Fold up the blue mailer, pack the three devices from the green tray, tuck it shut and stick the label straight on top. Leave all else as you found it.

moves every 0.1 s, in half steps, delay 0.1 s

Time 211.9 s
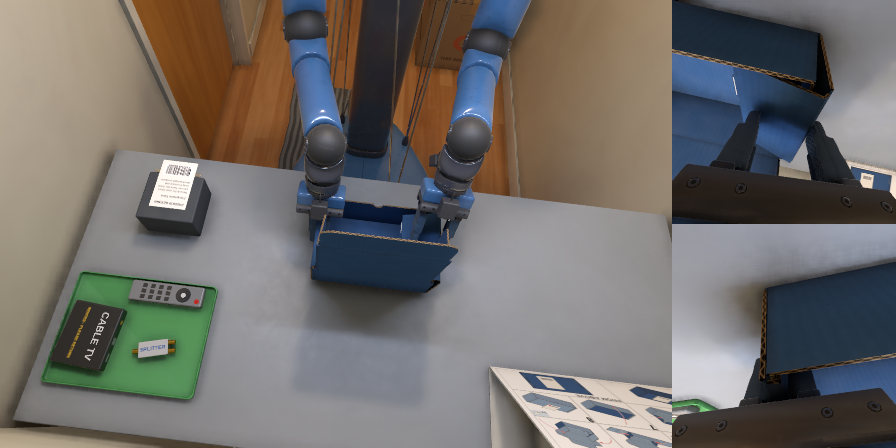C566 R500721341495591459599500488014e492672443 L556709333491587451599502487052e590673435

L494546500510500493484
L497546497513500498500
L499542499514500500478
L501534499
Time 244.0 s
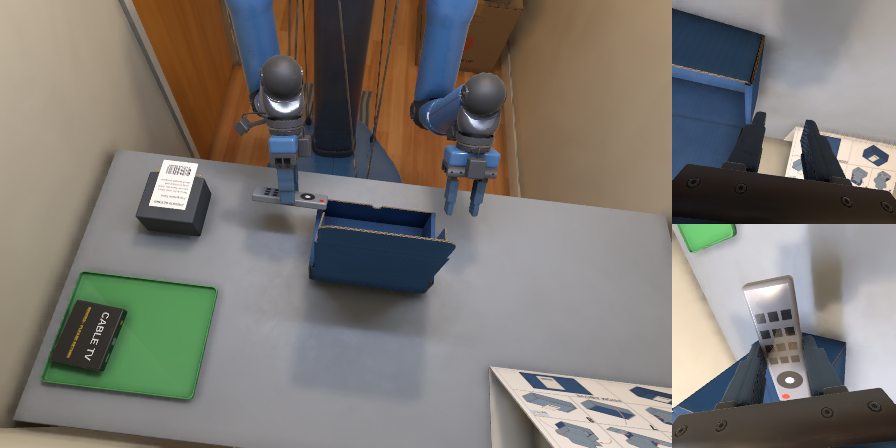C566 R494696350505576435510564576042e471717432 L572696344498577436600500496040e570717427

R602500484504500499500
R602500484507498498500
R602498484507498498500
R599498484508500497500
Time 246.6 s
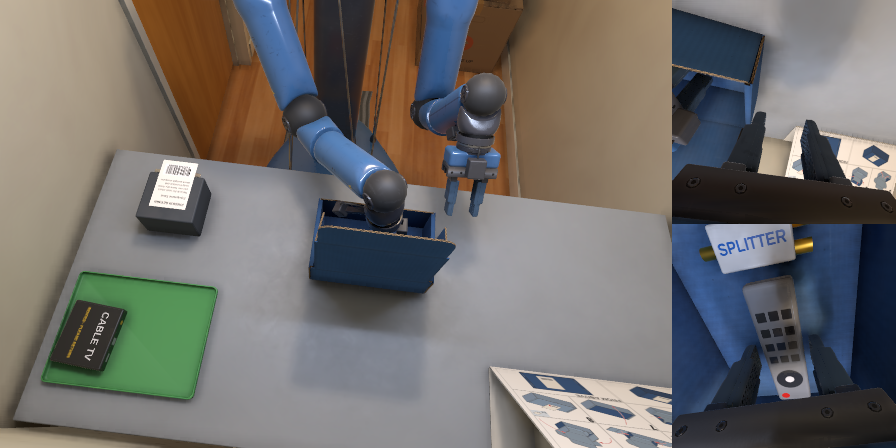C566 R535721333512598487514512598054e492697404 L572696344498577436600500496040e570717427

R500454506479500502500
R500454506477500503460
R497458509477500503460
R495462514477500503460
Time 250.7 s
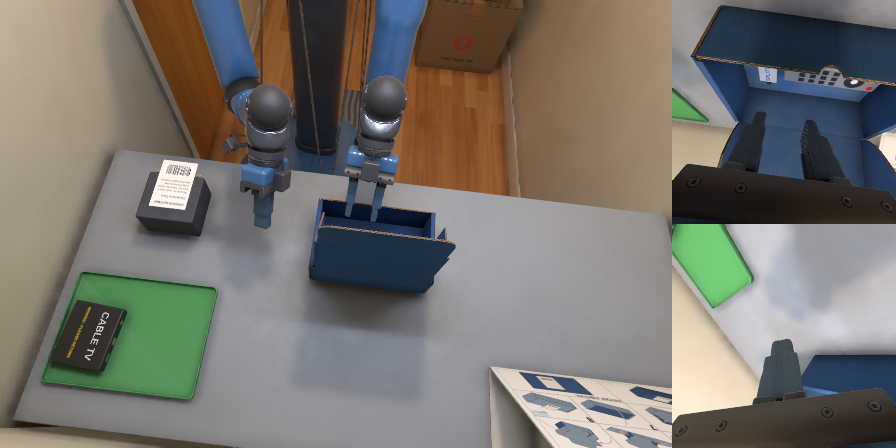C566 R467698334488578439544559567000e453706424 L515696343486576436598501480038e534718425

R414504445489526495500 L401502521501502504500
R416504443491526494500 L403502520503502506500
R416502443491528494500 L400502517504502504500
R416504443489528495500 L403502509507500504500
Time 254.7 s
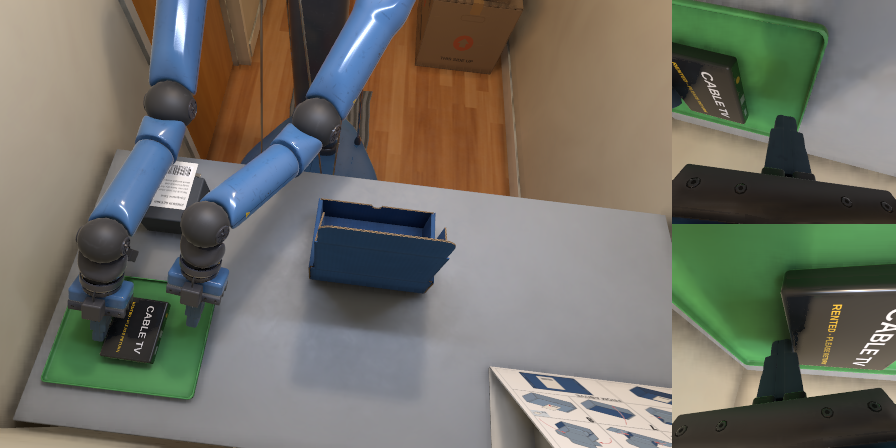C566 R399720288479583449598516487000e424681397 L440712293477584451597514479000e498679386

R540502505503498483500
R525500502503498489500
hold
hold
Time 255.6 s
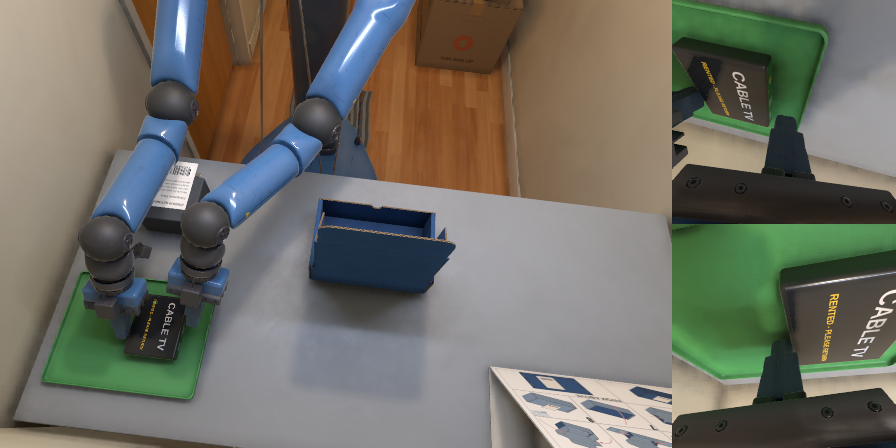C566 R405720290492586450599503489000e424682397 L440714292476584452597515479000e498678386

R495504514501490476500 L480546492507500498500
R496506516501490476500 L480534497
R502504518501492482500 L489518500
R506504523501496490500 L496504501
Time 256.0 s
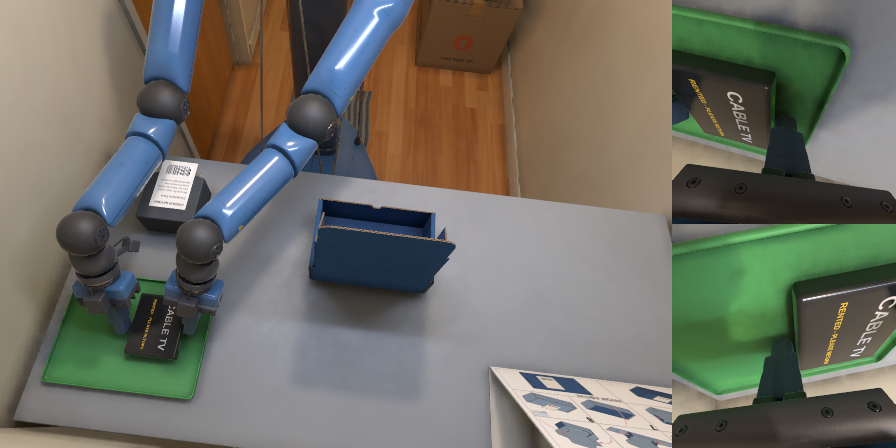C566 R404722293508586450599488495000e418683399 L436722291477586455597515480000e495672383

R514502514500498494500 L493496502
R514502505 L490498502
R508500500 L492500500
R507496498 L493496502
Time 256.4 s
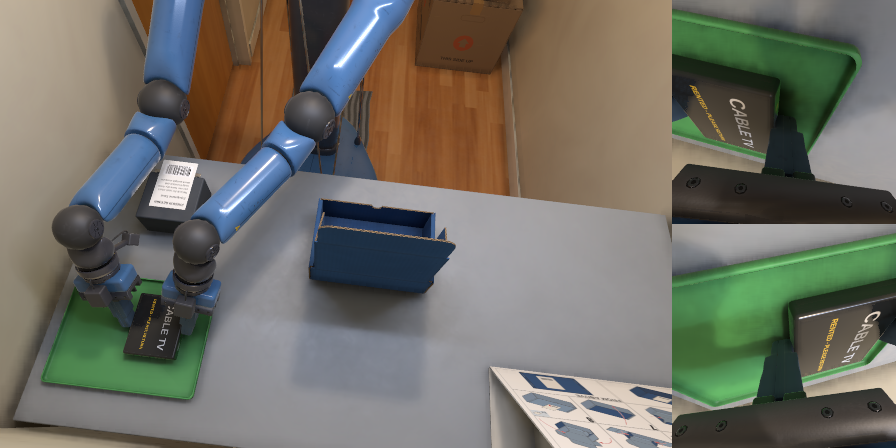C566 R406722295512586450599485496000e419685401 L435722291478586454597515480000e495671383

R508480500 L493480504
R509458503497498500500 L494458506
R509436508493498502500 L495436511494502503500
R510430513492500500500 L495428517490502504500
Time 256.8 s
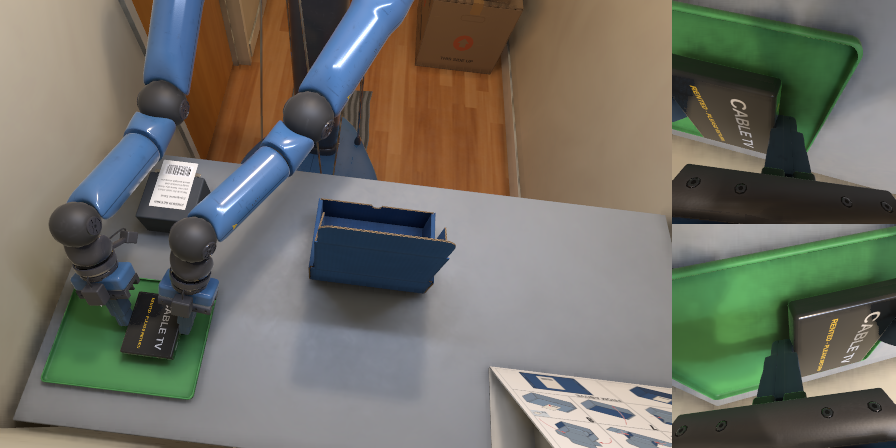C566 R406716296511586449599485497000e419686401 L435717292478586454597514480000e495673384

R510454510493500499500 L495452514
L494482506497500503500
hold
hold
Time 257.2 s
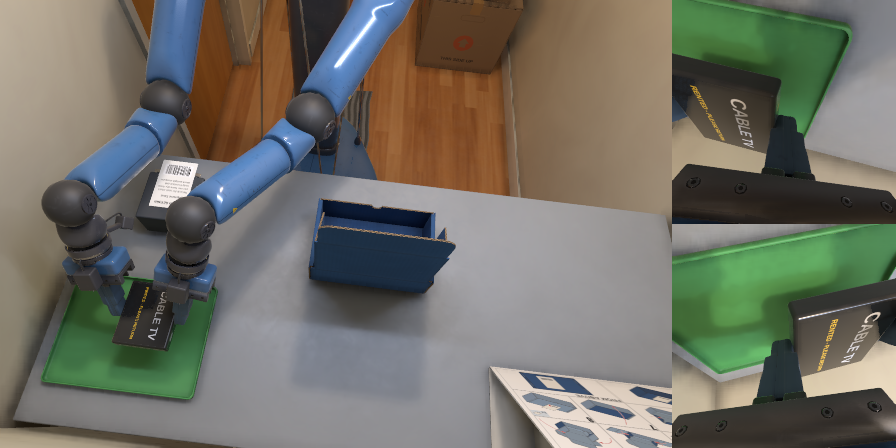C566 R407709297510584446599486496000e419687402 L436709294477584450597514480000e495675386

hold
hold
R507494501
R507488501e501490499 L493488504e499494501
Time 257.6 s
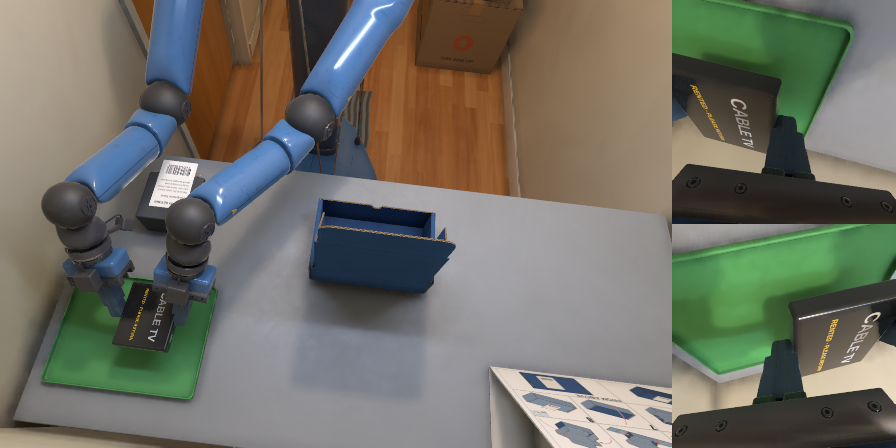C566 R406709297510584446599486496000e419687402 L435709293477584450597514480000e495675386

R507478498e501478499 L493476504e499480501
R507466498e501464499 L494462503e499466501
R508452500e500456497 L494452503e499458501
R507442501e501452496 L493442504e497454500
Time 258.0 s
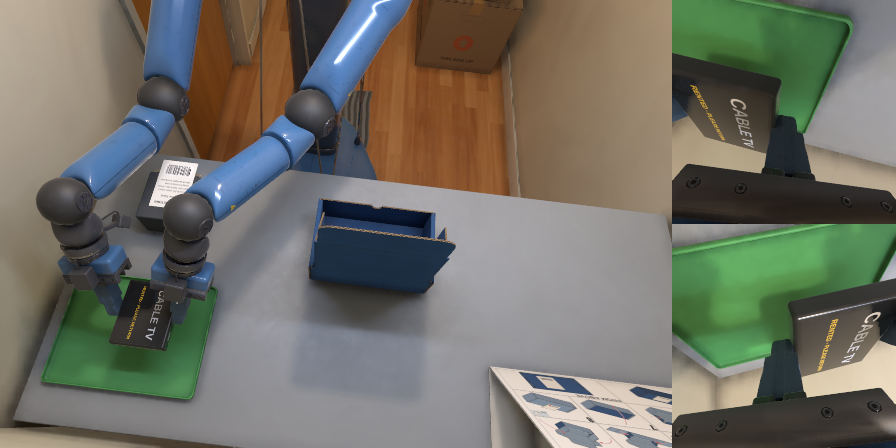C566 R406702297510584446599486496000e419680402 L435702293477584450597514480000e495668386

R507446501e500454497 L493444504e497456500
R507452498e500456497 L493450502e497458500
R507460498e501460499 L493458502e499462501
R507462498e501460499 L494460503e499462501
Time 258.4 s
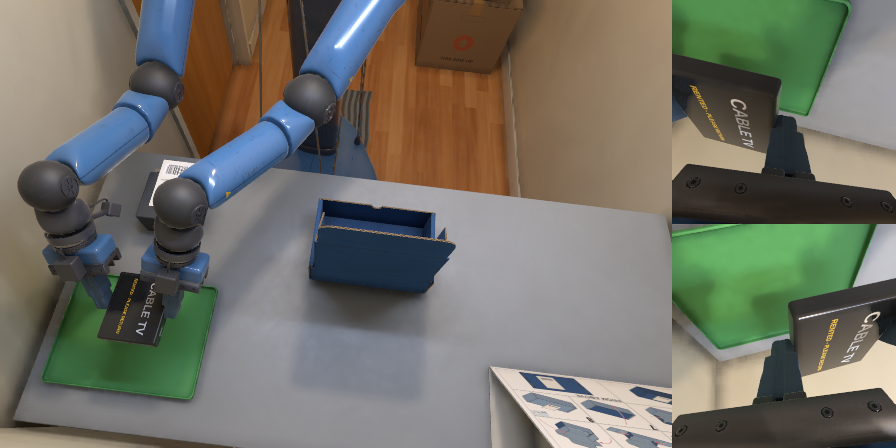C566 R406691297510584446599486496000e419670401 L435691293477584450597514480000e495659386

R508460500e501458499 L493458504e499460501
R508456500e501458499 L493454504e499458501
R507456501e501458499 L493454504e499460501
R508458500e501460499 L494456503e499460501
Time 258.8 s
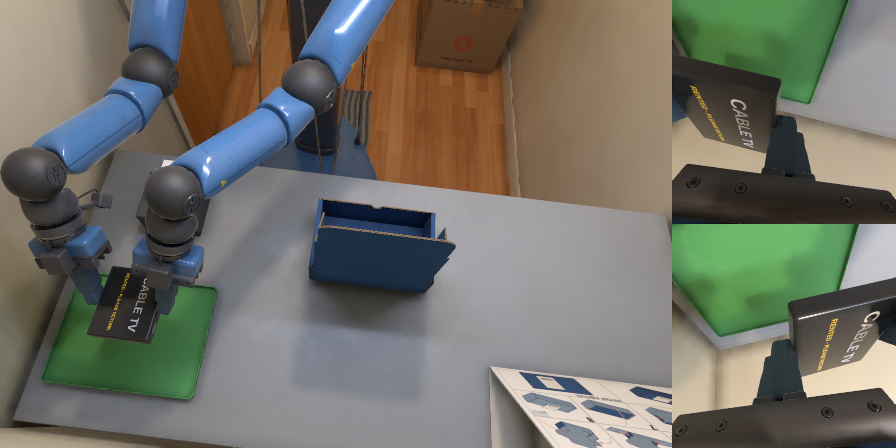C566 R406682297510584446599486496000e419661401 L435682293477584450597514480000e495650386

R507464498e500460500 L494462503e499462501
R507474498e501464501 L494472503e500464503
L493484504
R507496501
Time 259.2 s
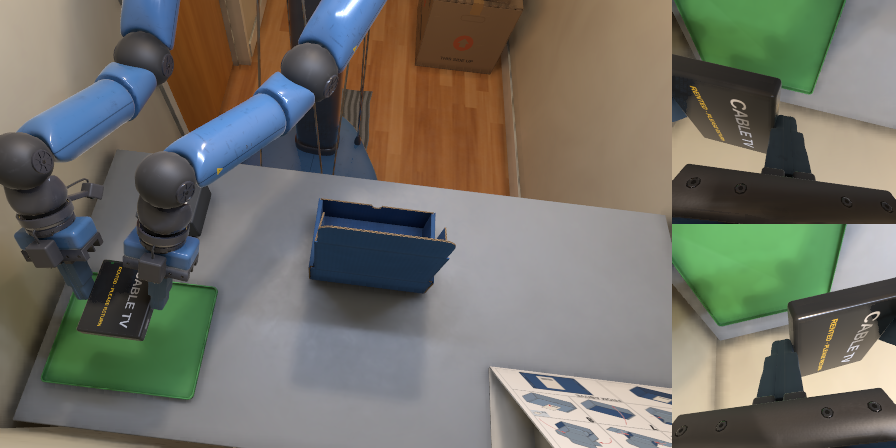C566 R406676297510584446599486497000e419654402 L436676293477584450597514480000e495643386

hold
L493496502
R507496498
hold
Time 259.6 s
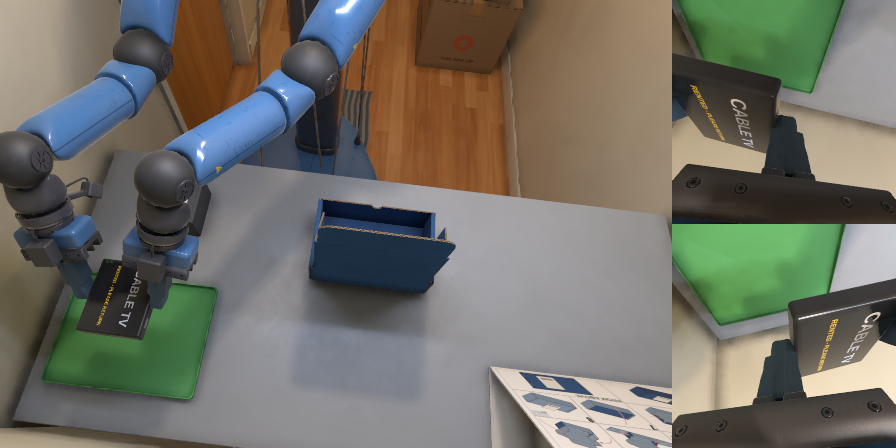C566 R406676297510584446599486496000e419654402 L435677293477584450597514480000e495643386

R509496503 L494496506
R524504526 L510504530499502501500
R546516559499498499500 L532514562
R559524577 L544522581497502503500
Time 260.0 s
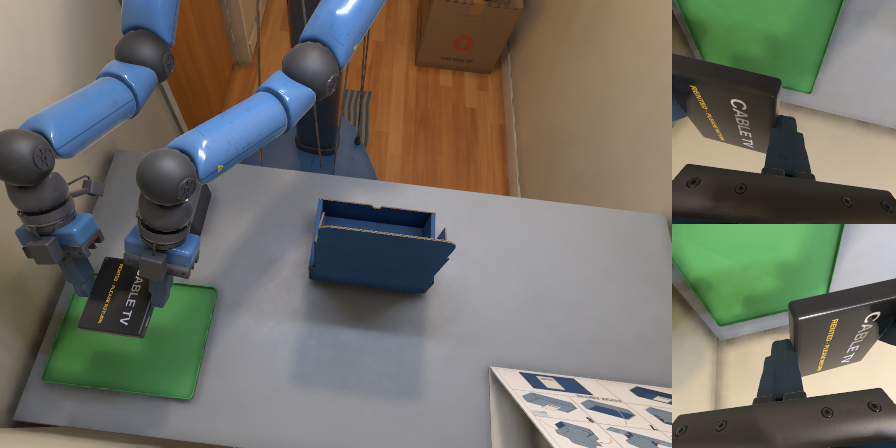C566 R410678303510584446599486497000e421661407 L439679299478584450597514480000e498652391

R562524582497498500500 L548522586
R561524584 L547524584497502503500
R559526583497500497500 L544526584
R559528580 L544526584499502501500
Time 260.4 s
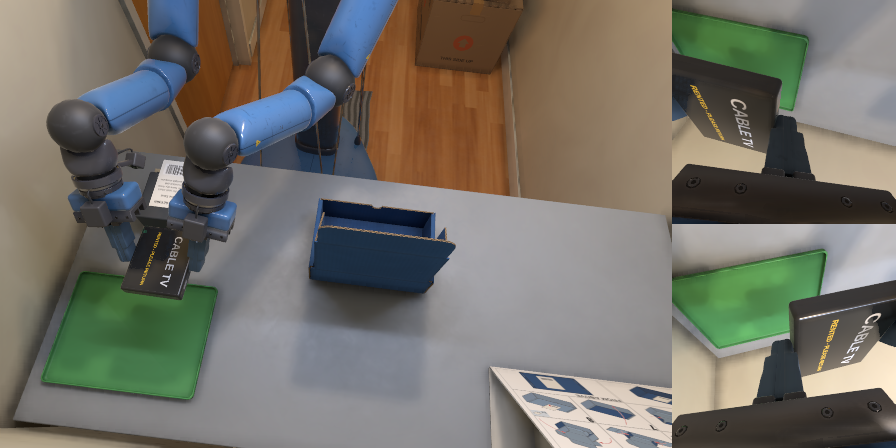C566 R422684322509582444599486496000e428675423 L451684317477582448597514479000e508670405

R559528580499498499500 L545526583499502501500
R561528581499498499500 L547526584499504501500
R561528581 L547526584
R564526581497498497500 L548526583497502503500
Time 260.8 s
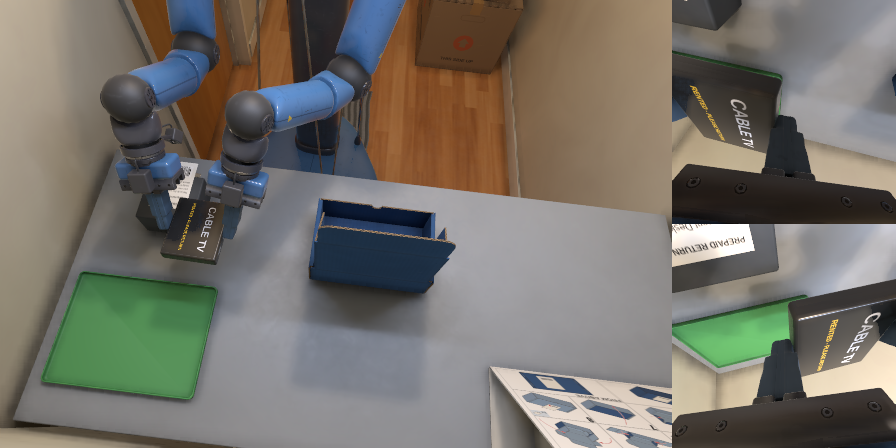C566 R432690337509582443599486496000e434684441 L461690333477582448597514478000e520681421

R566526578 L551526580
R575522567 L560522570
R587518551499498499500 L574516553
R598512528 L585510533499502501500
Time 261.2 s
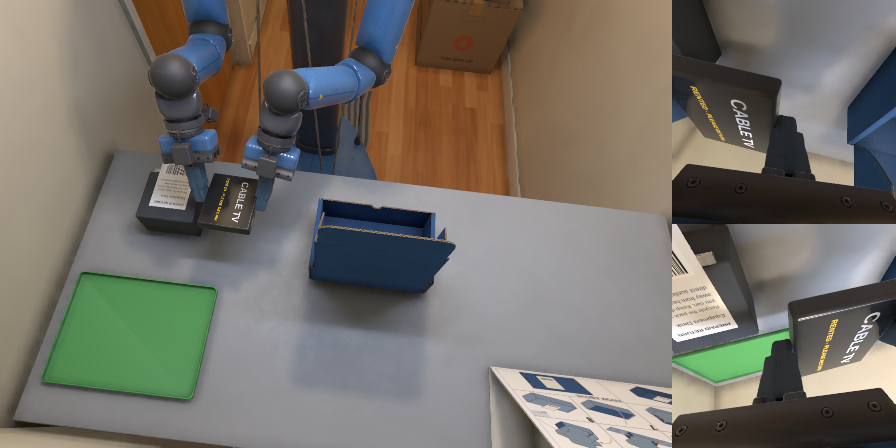C566 R447695353509581442599486496000e438688457 L475695349476581447597514478000e533688437

R605506510 L592504514
R609502500 L596500501500502503500
R609498497 L595500497
R607498495 L593500499
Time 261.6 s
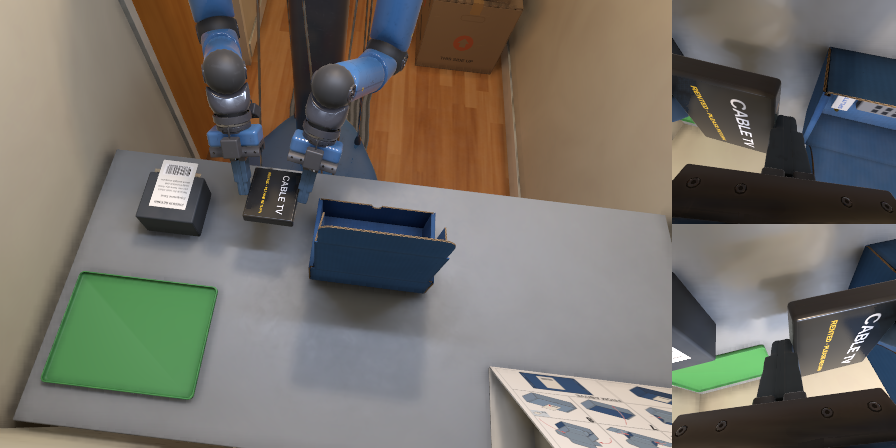C566 R471696355508581442599487496000e442687455 L500696350476581447596514477000e541689446

R607498495 L593498499
R609498497 L596498498
R609498497 L596498498
R609498497 L595500497
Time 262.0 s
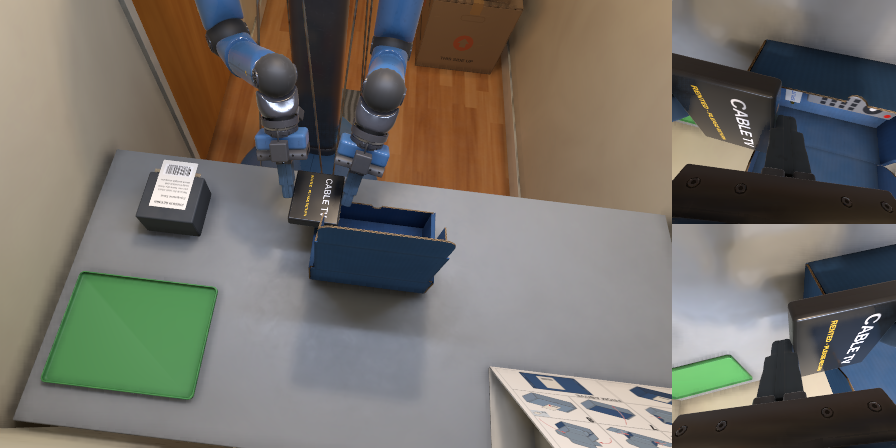C566 R493697354508581442599487496000e451685449 L522696350476581446596514477000e542689450

R609498494 L593500496
R593504476501498496500 L580506478
R574514452 L562516454503500500500
R548528436506498497500 L533530437506500500500
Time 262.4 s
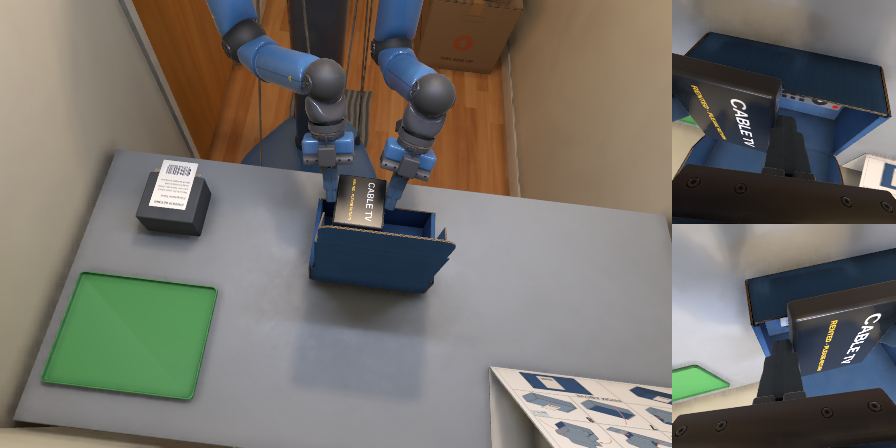C566 R512699348508581443599487495000e461680440 L540698344476581447596514478000e543689444

R523542430508498497500 L510544432508502500500
R510558446508496494500 L498560448511502500500
R507572473511496494500 L491574475511502500500
R506562491507498496500 L491564494508500500500
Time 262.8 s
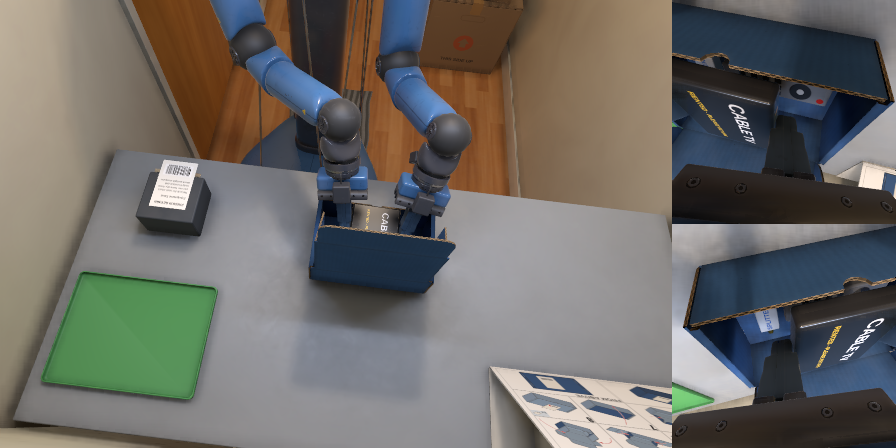C566 R513712337510586450599486495000e463675432 L542712332477586454597515478000e544688434

R508540500 L494542503
R500518503 L501522504
R489504503 L511508503
R487500502 L514502500
